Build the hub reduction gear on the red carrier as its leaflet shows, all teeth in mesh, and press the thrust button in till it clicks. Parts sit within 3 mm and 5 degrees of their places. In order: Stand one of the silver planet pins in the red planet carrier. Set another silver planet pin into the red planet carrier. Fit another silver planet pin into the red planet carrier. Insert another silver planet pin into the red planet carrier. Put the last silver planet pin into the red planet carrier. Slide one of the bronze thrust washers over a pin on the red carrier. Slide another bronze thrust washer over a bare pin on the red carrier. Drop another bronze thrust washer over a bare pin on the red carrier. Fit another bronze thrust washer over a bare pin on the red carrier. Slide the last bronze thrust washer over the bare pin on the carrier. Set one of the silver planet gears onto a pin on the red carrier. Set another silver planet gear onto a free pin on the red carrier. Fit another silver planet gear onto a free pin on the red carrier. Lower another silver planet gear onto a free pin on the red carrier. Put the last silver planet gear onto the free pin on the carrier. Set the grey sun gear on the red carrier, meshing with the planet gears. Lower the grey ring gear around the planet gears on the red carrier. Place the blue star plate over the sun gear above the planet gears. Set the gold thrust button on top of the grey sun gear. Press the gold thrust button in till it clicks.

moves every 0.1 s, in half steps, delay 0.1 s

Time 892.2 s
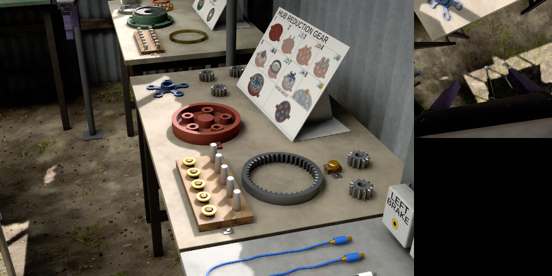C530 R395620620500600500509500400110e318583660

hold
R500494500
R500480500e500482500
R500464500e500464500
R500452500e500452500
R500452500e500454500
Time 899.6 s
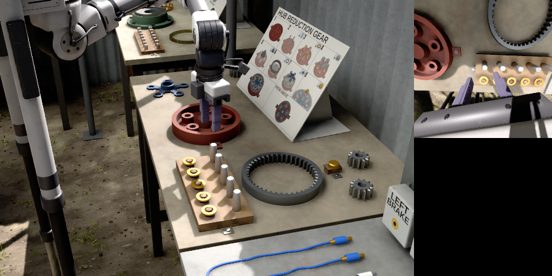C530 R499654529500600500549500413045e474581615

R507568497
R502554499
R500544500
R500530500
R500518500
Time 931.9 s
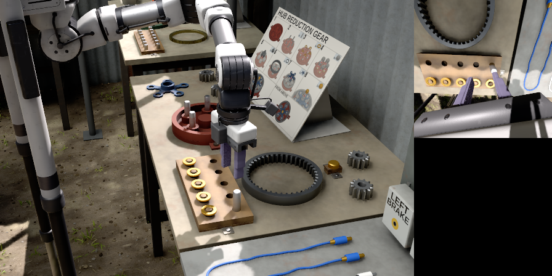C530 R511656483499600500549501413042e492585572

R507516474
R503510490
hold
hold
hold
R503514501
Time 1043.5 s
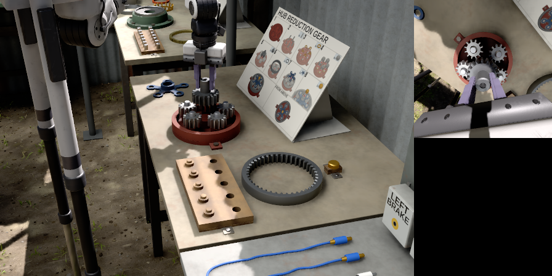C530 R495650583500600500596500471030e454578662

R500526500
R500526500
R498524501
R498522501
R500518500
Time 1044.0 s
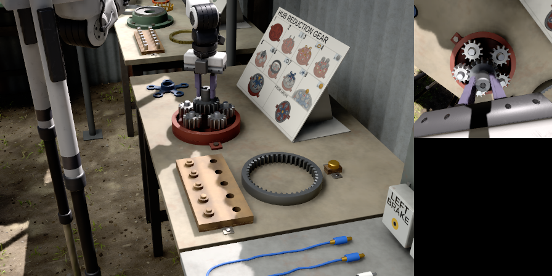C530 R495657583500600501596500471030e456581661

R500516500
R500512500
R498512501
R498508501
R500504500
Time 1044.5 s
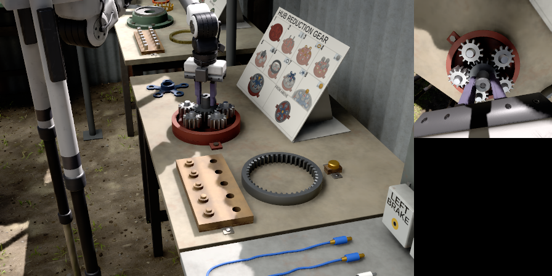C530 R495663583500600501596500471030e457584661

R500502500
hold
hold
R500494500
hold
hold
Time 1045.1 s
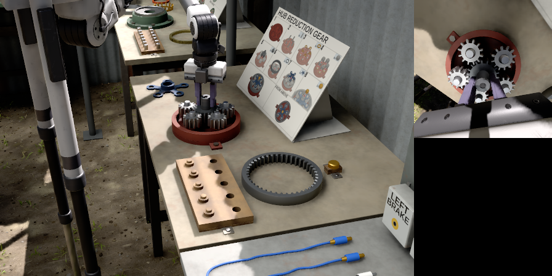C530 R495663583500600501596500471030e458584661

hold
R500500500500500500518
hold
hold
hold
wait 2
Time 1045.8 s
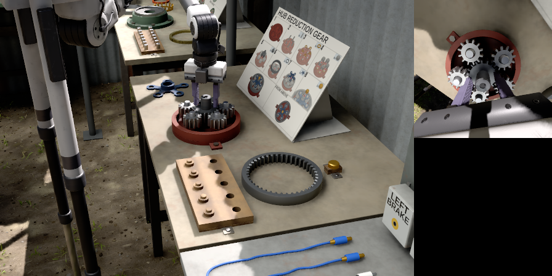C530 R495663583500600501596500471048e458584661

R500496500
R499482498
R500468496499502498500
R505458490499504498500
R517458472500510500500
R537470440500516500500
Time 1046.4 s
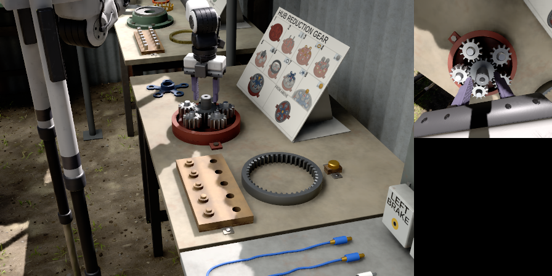C530 R496656581501600501595499470048e458580660

R552484415500524500500
R560494401500526500500
R561498399500528500497
R560500397500528500500
R560500397500528500500
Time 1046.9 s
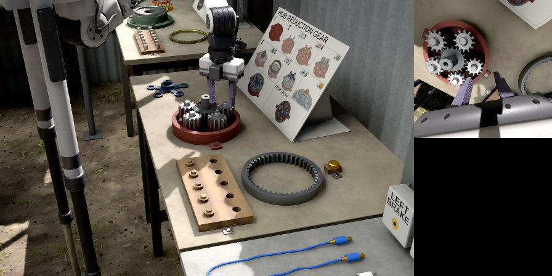C530 R508653562501600501588500452048e477581645

R561498399499528498500
R561500399497528499496
R563500398497528499500
R563500398499530498500
R563498398499530498500
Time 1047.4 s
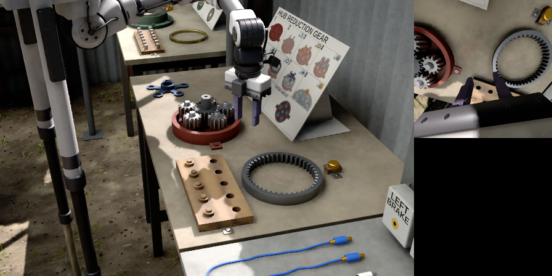C530 R525653533500600500572500430044e497586615

R561500399499528498500
R563500398499528498500
R563500398499528498497
R563502398499528498500
R559510404499528498500
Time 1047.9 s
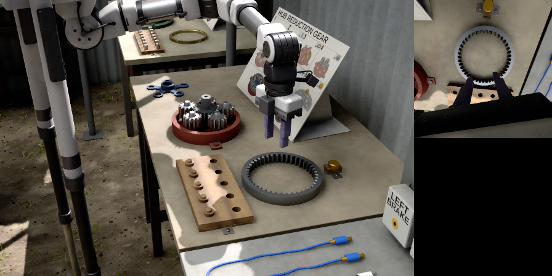C530 R541653507500600500552500414044e503591585

R552524419499524498500
R539540440499518498500
R525548466499510498500
R514548486
R506536498
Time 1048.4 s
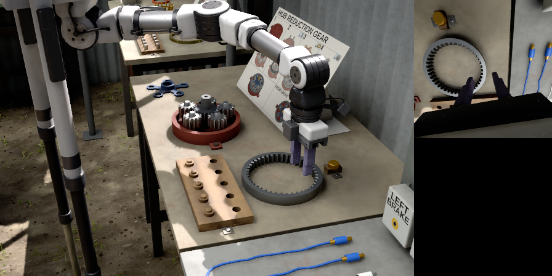C530 R550660491500600500537500407041e501597567

R502520499
R500508500
hold
R501500502
hold
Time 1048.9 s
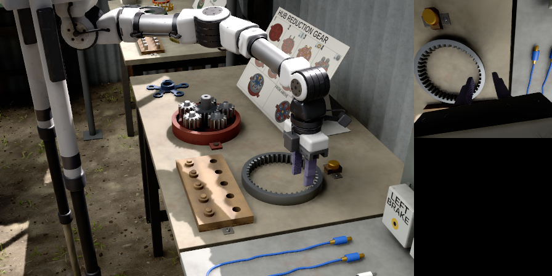C530 R551666491501600500537499407041e501600566

hold
R501514502
R502530506
R503550507
R504558505501500502500
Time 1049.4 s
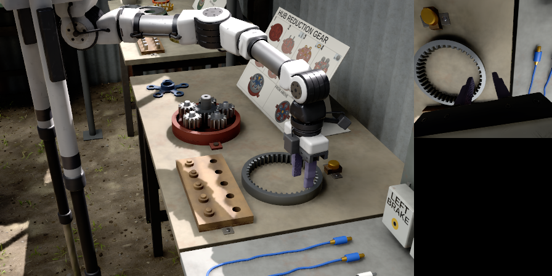C530 R551668491501600500537500407041e502601567

R501558504
R500548500
R500532500
R500520500
hold
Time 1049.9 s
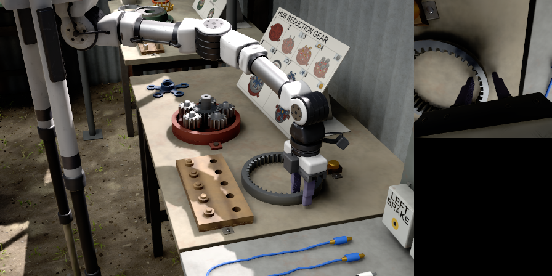C530 R551681492500600500537500407041e501608565

hold
R500500500
R500500500500500500460
hold
hold
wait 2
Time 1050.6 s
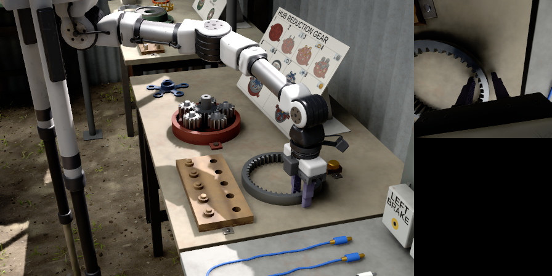C530 R551682492500600500537500407023e501609565

hold
hold
hold
R500494500495500498500
R499482503488500496500
R499462503477500492500
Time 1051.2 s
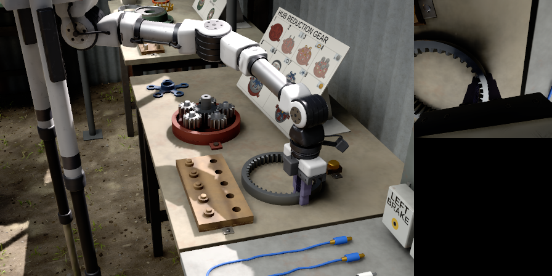C530 R551682492500600500537500407018e501608566

R498440507467500487500
R495430510459500484500
R495428515457500485500
R493430520457500485500
R491430525457498485500
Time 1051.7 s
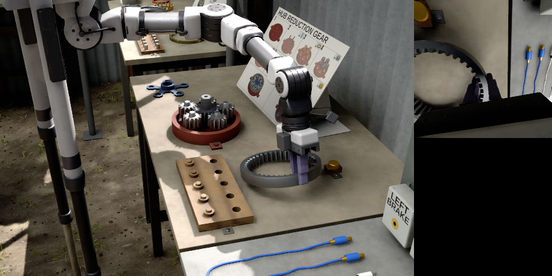C530 R551668494511596473535471411019e504604588

R488434529457500485500
R485436532458500486500
R484440536458500486500
R484444541457500485500
R483448545459500484500
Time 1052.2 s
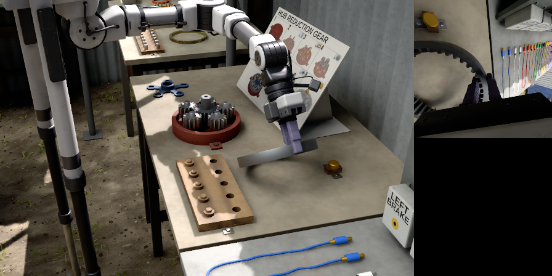C530 R548653502523579443529439427019e499605615

R480452549460500486500
R479456551460500486500
R479460551460500486500
R480468549463500489500
R483476543468500489500
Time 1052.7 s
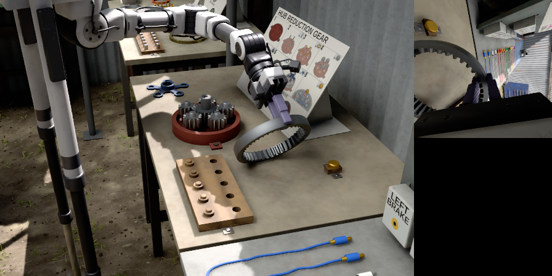C530 R543642513532553421519415451018e486617638

R486482536476500492500
R491488525483500494500
R495488515488500498500
R498478505
R498454501497500499500
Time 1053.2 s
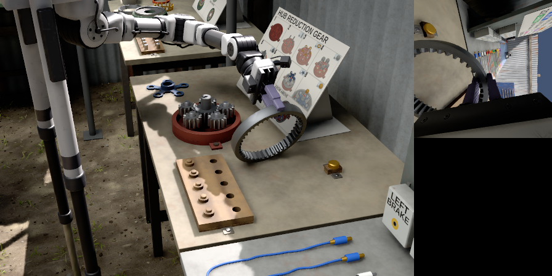C530 R540638520535538414514408465018e475627647

R499416498
R494394502
R493388509
R488404520500502500500
R480422536499506498500
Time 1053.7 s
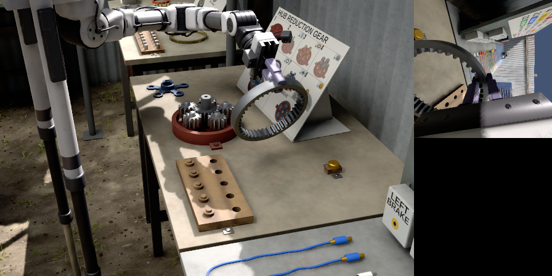C530 R539617521534538414514407465018e477616649

R465448559499512498500
R452466581499516498500
R443480596500520500500
R440488603500522500500
R438492604500522500500
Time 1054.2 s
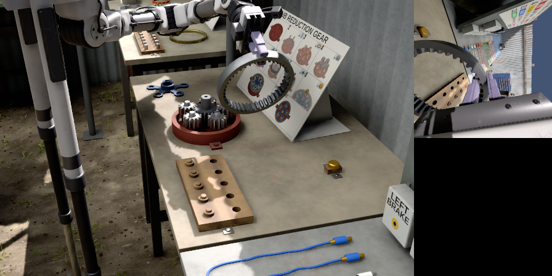C530 R529610538522538410509407464018e467621656

R436494605500520500500
R436494605500520500500
R437494607500522500500
R437496607500522500500
R437496607500520500500
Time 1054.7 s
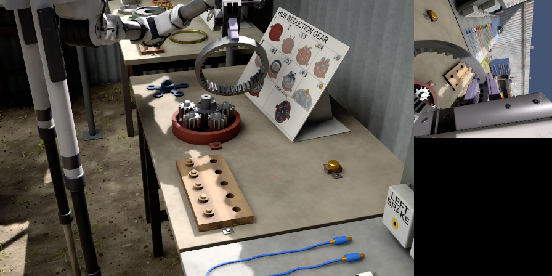C530 R511610568503538407501407462018e446635664

R437498602500520500500e439518515
R441504594500520500500e446516511
R452514579500518500500e455520505
R464528557500512500500e463524499
R479532534500508500500e473524498
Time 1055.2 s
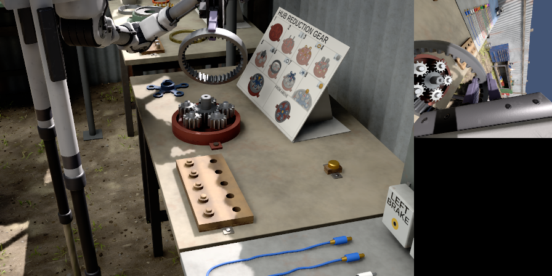C530 R499613588490537408496407463018e435640666

R489526515e483518496
R496512506e493508498
Re496500501
R499496503
hold
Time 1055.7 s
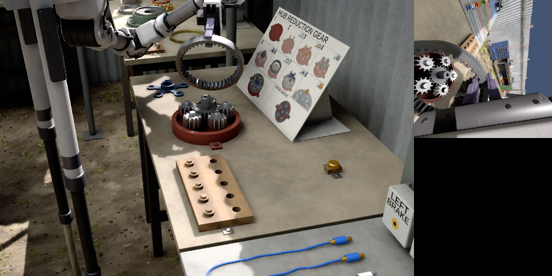C530 R497618591488537408495407464018e431645665

R498494501
hold
hold
R496492501
R496492501504500500500
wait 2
R498494501
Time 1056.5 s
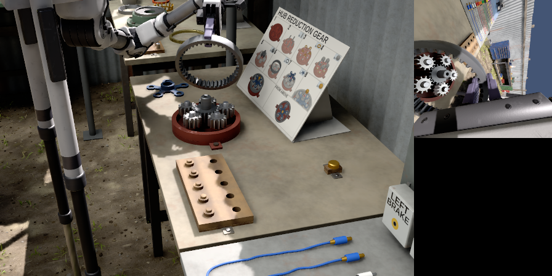C530 R497618591488538408495407463018e431644665

R498496501
R497504499
R498514494503504501500
R498526494
R498532494503504501500
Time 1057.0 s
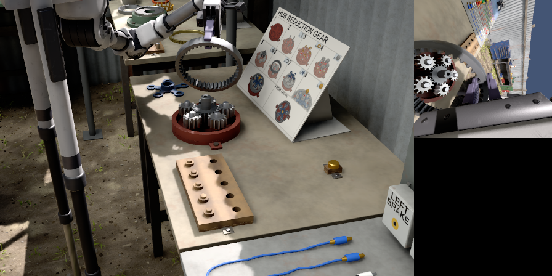C530 R497620590487538408495407463018e431645664

R496534491506502500500e494510496
R495530483513502499500e498500501
R495530470523500498500e506484509
R493528460533500496500e519468514
R490528452539500495500e526456518
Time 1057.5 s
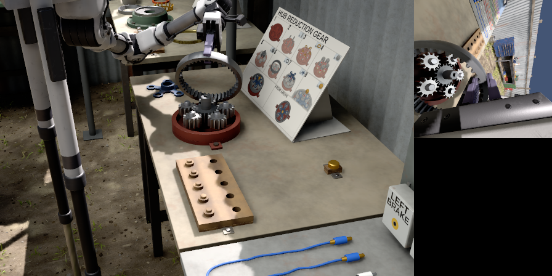C530 R496630586485544411494410456018e430648663

R492532454539500495500e533450517
R493538455539502495500e538448515
R494540457539502495500e545448510
R495542459537500496500e547450505
R495546461537500496500e552450501
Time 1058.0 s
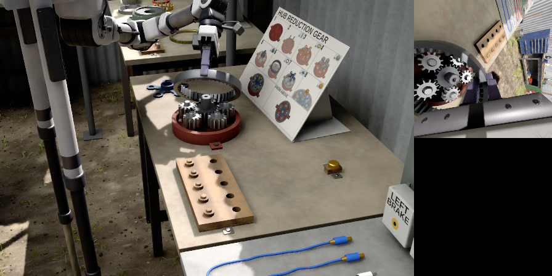C530 R494639573488571431490430429018e439636666

R494548464537500496500e555454498
R494548468535500495500e556456491
R496540474529500497500e553462488
R496534480525500497500e546468486
R496532484521502498500e541474484
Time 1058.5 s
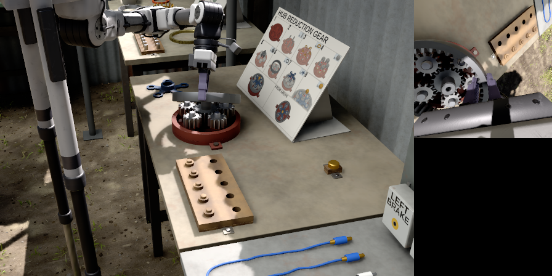C530 R493652564492590457488457411018e454624664

R496532484521502498500e541476484
R499532487521500498500e540478482
R497532488520500496500e541480478
R498532490520500496500e540482476
R497536493520500496500e536484477
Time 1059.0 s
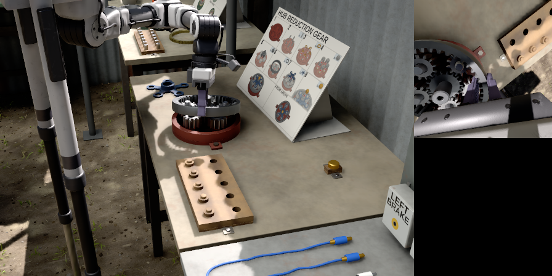C530 R493662561494598479487479403018e468615656

R498534494519500499500
R499532496516500498500
R499528498516500498500
R499522498514500499500
R500514500510500498500
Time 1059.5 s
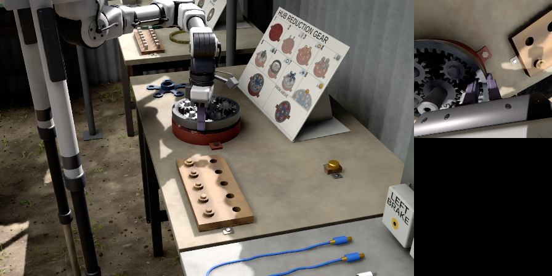C530 R492670560497600496486495401018e475612650

R500508500
R500502500502500499500
hold
hold
R500496500
hold
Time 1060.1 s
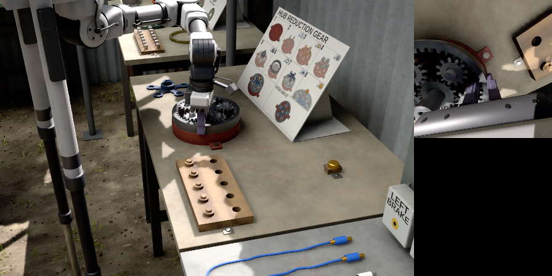C530 R493672560497600501486500401018e478612648

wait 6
R500494500502500499510
R500500500500500500506
hold
hold
hold
hold
hold
R500490500
